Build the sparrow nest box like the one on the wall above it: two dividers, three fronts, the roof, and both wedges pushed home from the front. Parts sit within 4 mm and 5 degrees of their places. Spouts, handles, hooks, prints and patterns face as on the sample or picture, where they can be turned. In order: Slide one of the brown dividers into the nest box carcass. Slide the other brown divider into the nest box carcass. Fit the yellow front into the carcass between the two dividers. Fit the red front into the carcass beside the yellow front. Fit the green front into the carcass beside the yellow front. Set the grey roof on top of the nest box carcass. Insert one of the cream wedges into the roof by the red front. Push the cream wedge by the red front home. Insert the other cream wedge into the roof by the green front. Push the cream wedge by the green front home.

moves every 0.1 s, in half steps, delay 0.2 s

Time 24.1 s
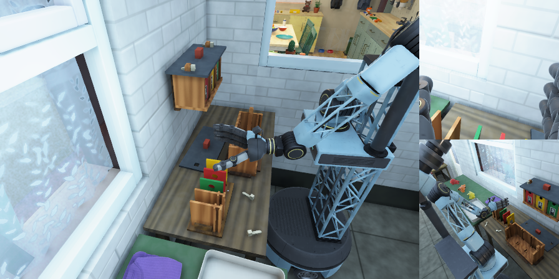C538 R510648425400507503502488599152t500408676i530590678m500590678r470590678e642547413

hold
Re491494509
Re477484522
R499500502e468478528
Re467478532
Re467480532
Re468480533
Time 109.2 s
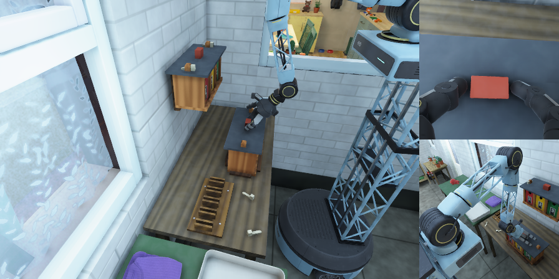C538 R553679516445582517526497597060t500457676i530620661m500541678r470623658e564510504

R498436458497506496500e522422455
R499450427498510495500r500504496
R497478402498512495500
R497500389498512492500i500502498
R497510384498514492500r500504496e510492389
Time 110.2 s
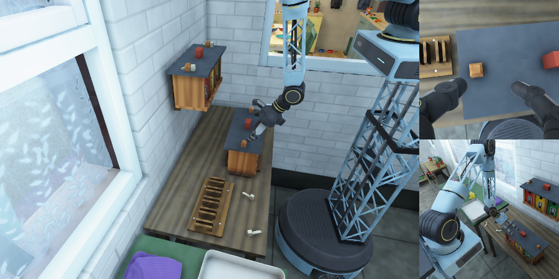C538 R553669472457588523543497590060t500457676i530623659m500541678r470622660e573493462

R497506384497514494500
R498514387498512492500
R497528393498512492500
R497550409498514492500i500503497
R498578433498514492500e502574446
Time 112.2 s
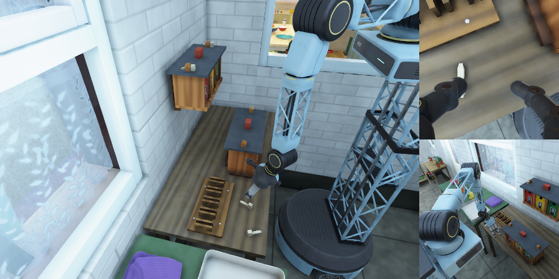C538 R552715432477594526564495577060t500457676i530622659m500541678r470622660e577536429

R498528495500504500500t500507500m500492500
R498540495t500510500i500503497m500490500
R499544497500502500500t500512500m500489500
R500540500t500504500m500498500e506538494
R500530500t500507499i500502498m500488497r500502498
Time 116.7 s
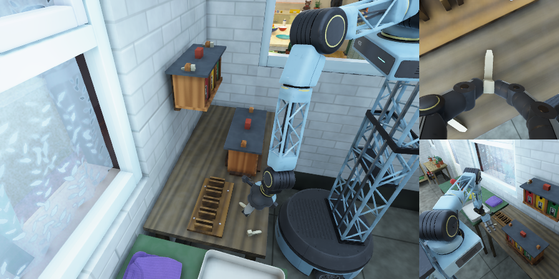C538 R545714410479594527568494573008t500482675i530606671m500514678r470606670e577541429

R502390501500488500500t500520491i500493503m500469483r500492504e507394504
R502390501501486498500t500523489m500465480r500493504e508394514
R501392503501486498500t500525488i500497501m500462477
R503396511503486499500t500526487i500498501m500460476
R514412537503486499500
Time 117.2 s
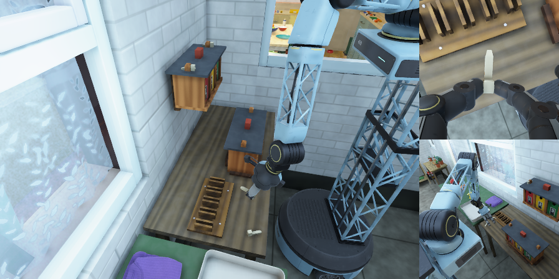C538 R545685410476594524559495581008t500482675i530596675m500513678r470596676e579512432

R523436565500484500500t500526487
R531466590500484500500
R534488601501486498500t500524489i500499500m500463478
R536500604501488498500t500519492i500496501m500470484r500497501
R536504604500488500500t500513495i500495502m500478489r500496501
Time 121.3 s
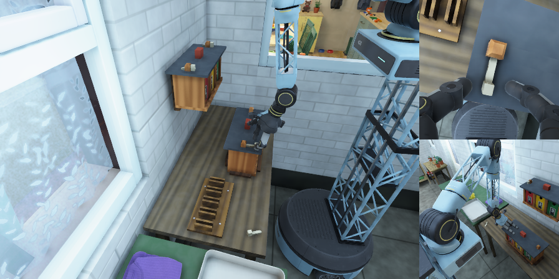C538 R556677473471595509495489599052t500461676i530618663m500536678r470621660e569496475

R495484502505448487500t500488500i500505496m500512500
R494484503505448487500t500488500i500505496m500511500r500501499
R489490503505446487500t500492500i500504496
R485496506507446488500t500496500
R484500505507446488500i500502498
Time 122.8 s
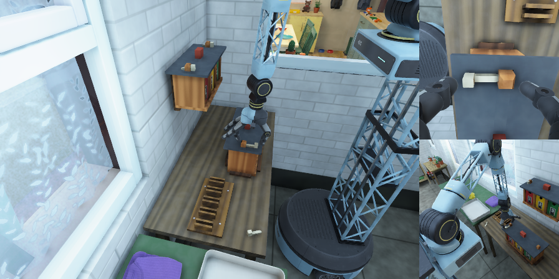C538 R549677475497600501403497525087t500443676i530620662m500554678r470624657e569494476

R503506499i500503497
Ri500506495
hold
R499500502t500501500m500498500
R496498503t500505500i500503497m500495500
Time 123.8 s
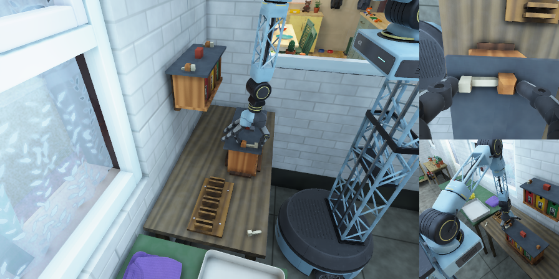C538 R549680476496600501403496525078t500446676i530621660m500548678r470624657e569496477

R495502502500500504500m500495500
R494502503t500501500m500499500
R492502502500500504500t500508500i500502498m500491499r500498502
R492502502502500505500t500520498i500499501m500475494r500496504
R492502502t500531496i500496503m500461488r500493506
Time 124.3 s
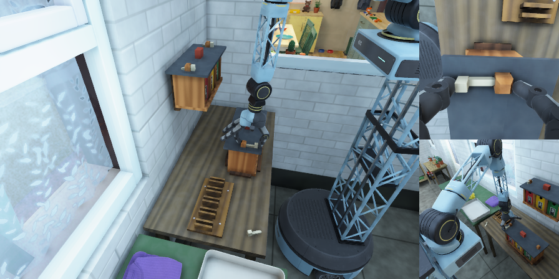C538 R547680476494600501403494525077t500442676i530621660m500543678r470624657e569496476

R492502502502500505500t500533495i500493505m500460486r500492506
R492502502502498505500t500534493i500492506m500458484r500492506
R497502501503498506500t500530493i500492506m500458483r500492506
R499500502502500508500t500526494i500492505m500459483r500492505
R500500500501500507500t500524494i500493504m500460483r500492505
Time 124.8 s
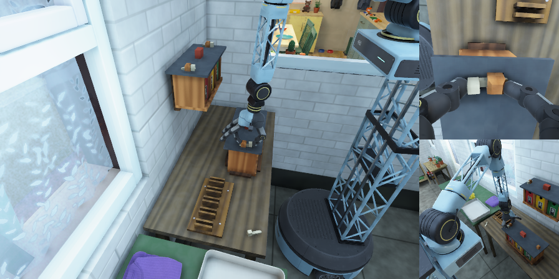C538 R545680477490599502403490524039t500464673i530612667m500526676r470614666e569497473

R499500502502500505500t500523493i500495503m500461482r500492505
R497500501502500505500i500494504r500492505
Rt500524493i500494503r500492505
Ri500496502r500492504
hold
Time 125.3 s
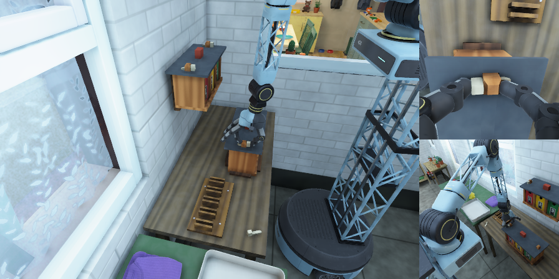C538 R544680477486599503404486524034t500466674i530602674m500523677r470601673e569497470

R502500501i500497501
Rr500498501
hold
Ri500497501
hold
Rt500518495i500499500m500470487
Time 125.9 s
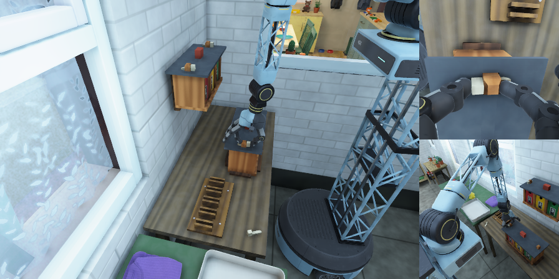C538 R544680477486599503404485525035t500465674i530595676m500524677r470595676e569497470

Rt500506499i500501500m500489497
Rt500499500i500502499m500500501
R500502500m500501500
Rt500499500
Rm500500499
Rt500497500m500502500
Rt500496500m500504500
Rt500496500
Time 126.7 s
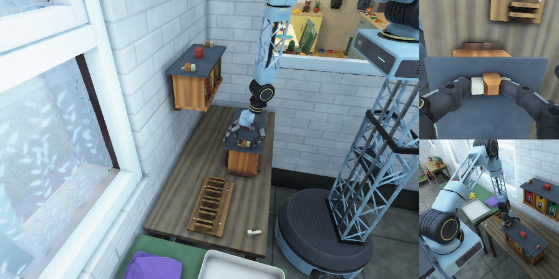C538 R544680477485599503404485524040t500463674i530596675m500526677r470595676e569497469

Rm500503500
R502496501m500501500
R502476501
R500452496500498500500i500509495m500502500r500510495
R499434477500484500500t500500501i500518490m500506501r500517491
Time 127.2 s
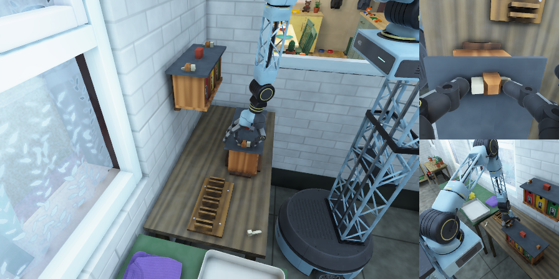C538 R545679477485599503404485524046t500460674i530596675m500530677r470595676e570496469

R498432453499468497500i500520488r500520488
R498458424500456496500t500501501i500517488r500516489
R497490402501448494500i500511491m500502500r500512490
R497508389499444493500t500502501i500507494r500509493
R494510390498446495500i500504497m500501500r500506495
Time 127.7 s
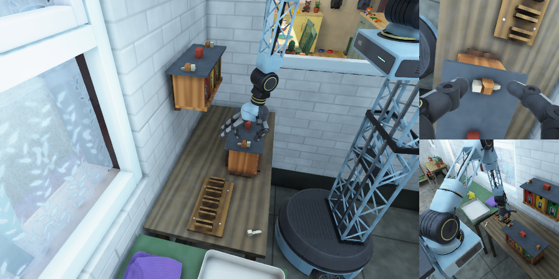C538 R544666462487599499401487494052t500460675i530620661m500535678r470618662e576485465

R495506392498446495500
R498506392498446495500i500501499
R497508389498446495500r500503497e489528496
R495508388498446495500e485532503
R495506392497448494500e483538502
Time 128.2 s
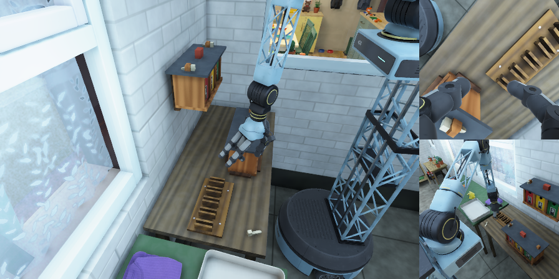C538 R543669432495600494416492446051t500461676i530624657m500536678r470621660e575490459

R497508393497448494500e483544498
R496508391497446496500e483548498
R494510390497446496500e482558495
R496522395497444494500e481572489
R499540406497444494500e480590482
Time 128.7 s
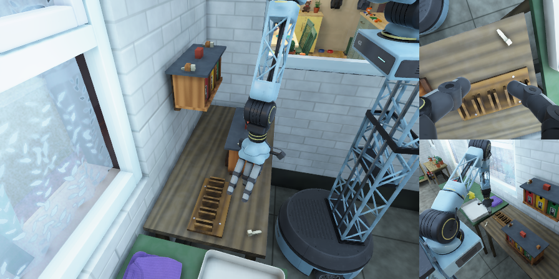C538 R542671403503600493452495412051t500462676i530624657m500536678r470622659e570502458

R499570431497448496500e482604483
R498594458497454496500
R498606483497460496500
R499608497496466498500
R501608503498470499500
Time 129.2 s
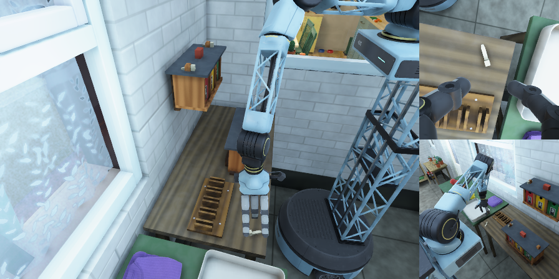C538 R541690387512599495496496400051t500462676i530624657m500536678r470622659e566531454

R502602501498472499500
R500580500498478499500
R499556502497484501500
R499528502499492502500
hold
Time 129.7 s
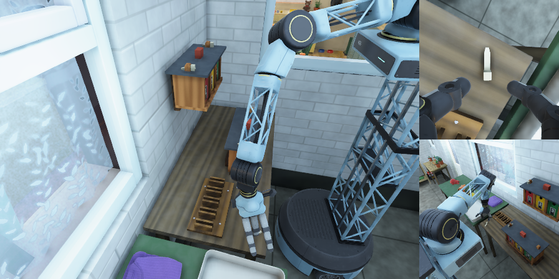C538 R541713387515599497519494402051t500462676i530624657m500536678r470622659e567556453

hold
hold
R500514500t500502500m500498500r500502498
R501530498t500505500m500495500
R501542498498500499500t500509500m500492500
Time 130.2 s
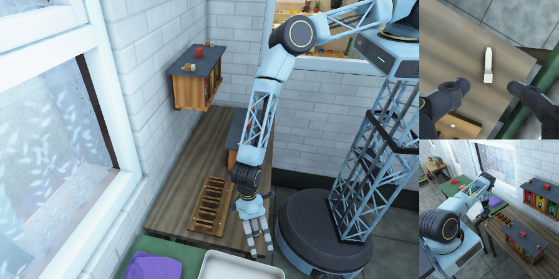C538 R541716387514599497520495402050t500462676i530624657m500536678r470622659e568558452

R498542499t500507500m500494500r500503497
R500538500t500507498i500498502m500489497r500502498
R502532501t500517495i500495505m500475492r500496503
R503524499t500526490i500493506m500463483r500491508
Rt500525491i500492506m500467485r500488511
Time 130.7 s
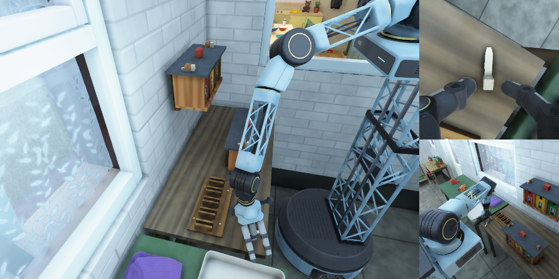C538 R541725387515599494520491403023t500473674i530623658m500520675r470627655e569567453

R502512501t500494503i500504496m500514506r500497503
Rt500491504m500517507
R502510501512500500500t500490504m500518507r500498501
R503508499t500494502m500508502r500495504
Rt500499500m500499499
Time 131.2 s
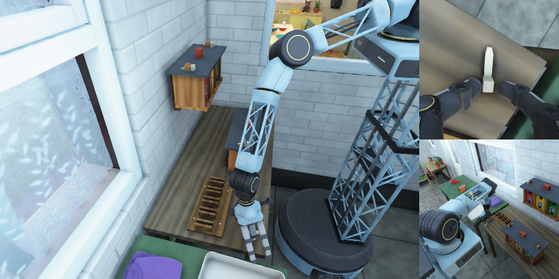C538 R541726386514599492520490403029t500474676i530624658m500526679r470631651e569568454

Rr500495505
Rt500504499m500495499r500493507
Rt500506500m500495500r500494506
Rm500495500
Rt500505500m500495500
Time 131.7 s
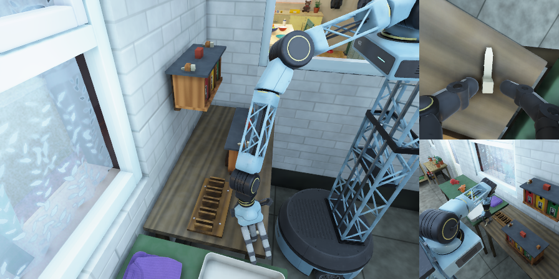C538 R541726386514599493520490403025t500474676i530624657m500524678r470632650e569568454

Rt500505500m500495500
Rt500505500m500495500
Rt500505500m500495500
Rt500505500m500495500
Rt500507497i500498502m500488495
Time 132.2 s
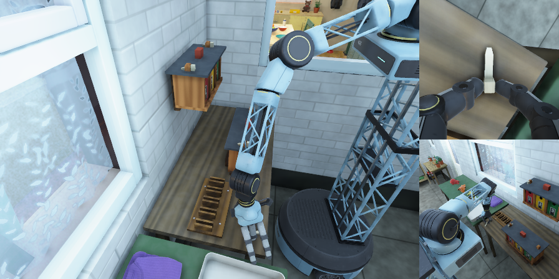C538 R541726386514599493520490403012t500481676i530624657m500517679r470632650e569568454

Rt500517492i500495505m500473487
Rt500526486i500493506m500461476
Rt500526486i500492506m500461476
R502496501t500526486i500492506m500460476
R502474501t500526487i500492506
R500448500507502499500i500492505r500493507e491454495
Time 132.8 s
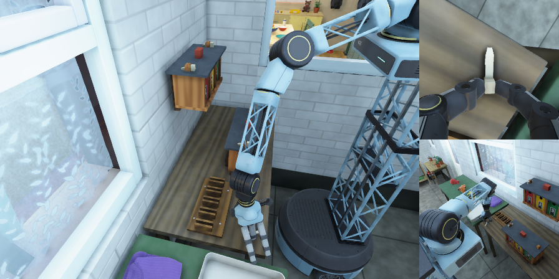C538 R541726386514599493520490403007t500484675i530616664m500515677r470631650e569568454

R500426500504508500500t500523489i500492505m500463480r500493506
R499410502503518499500t500521491i500492505m500467483r500493506
R501398503501532498500t500518492i500492505m500471485r500493506
R502392501500544500500t500521490i500492505m500467482r500492506
R501390503500550500500t500524488m500463479r500492506
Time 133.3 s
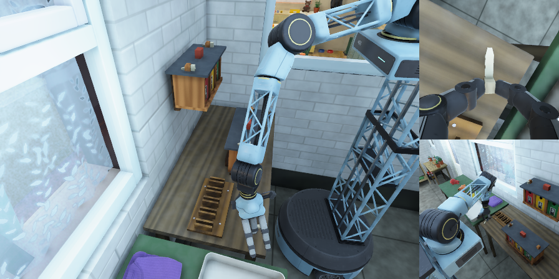C538 R541709386514599494511493401008t500484675i530605672m500515677r470620661e566547455

R502388501501550498500t500526487i500497501m500460477r500492506
R500390500501550498500i500499500r500492505
R502394508501552498500r500492505
R509404530501556498500i500498501r500492505e519390515
R516424554500558500500r500492505
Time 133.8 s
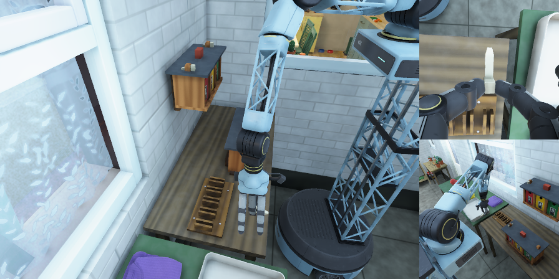C538 R541680386509599489466492406008t500484675i530598675m500515677r470608669e568515455

R523460583500556500500r500493504
R528488599498552499500
R528500607499548497500
R529500609501548498500
R530500608500550500500
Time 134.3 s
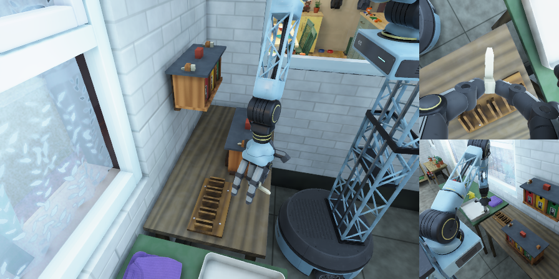C538 R547667405502599485424491435007t500484675i530596676m500515677r470599675e573493461

R531500606500550500500
R529500605501548498500
R528500607503548499500
R530502608502550501500
R531500606500550500500
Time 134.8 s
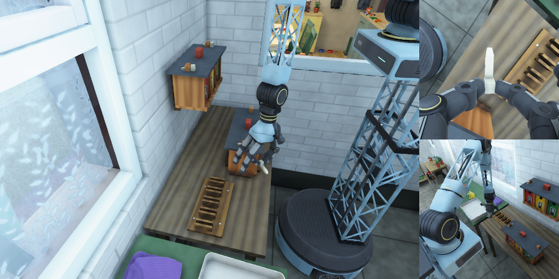C538 R554666434495599485403492476007t500484675i530596676m500515677r470598675e575485466

R529500605500548500500
R528500607500548500500
R529500605501550498500
R529500605501550498500
R529500605500550500500e496500562
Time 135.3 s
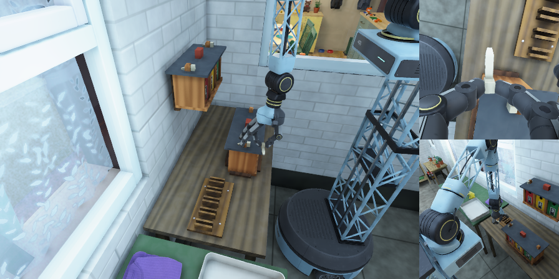C538 R562667462489599489403491522007t500484675i530596676m500515677r470598675e574483481

R531500606500548500500e497500567
R529500605500548500500e500502580
R529500605500550500500e502502588
R529500605501550498500e507502591
R527500604501550498500e512502591
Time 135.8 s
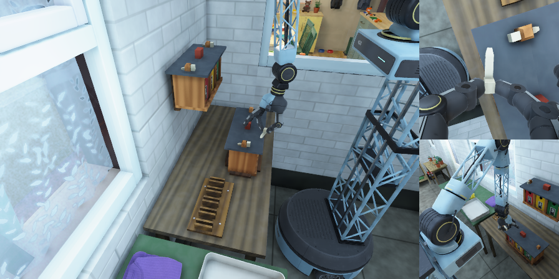C538 R570667490485599494423492563007t500484675i530596676m500515677r470598675e574483502

R529500605500548500500e516502591
R529500605502548501500e520502593
R529500605502550501500e524502593
R529500605500550500500e530500592
R529500605500550500500e534500587
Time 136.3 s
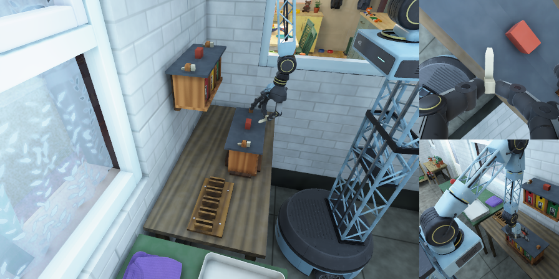C538 R578667518484599502459492591007t500484675i530596676m500515677r470598675e579483527

R527502604500550500500e536500584
R524506602500550500500
R515516590501546498500
R499538561501538498500
R485552531500528500500
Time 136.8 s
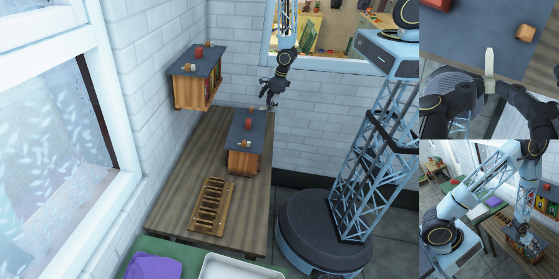C538 R585668546487599508504492600007t500484675i530596676m500515677r470598675e588485549

R480552512500518500500
R484538505500512500500
R493518501
Rt500525487i500499500m500461478r500498500
R500498500502500501500t500520491i500498501m500469484r500497501
